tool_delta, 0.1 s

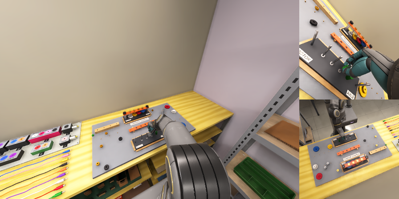R 13 553 439, 0 100 0, -44 0 90, 7, tips 13 29 104, 20 47 105, 5 49 105. Base. Camera 625, 0 55 83, 100 0 0

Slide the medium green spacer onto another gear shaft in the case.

R500500524500500500493t501506498i499497499m500498499 B500500500
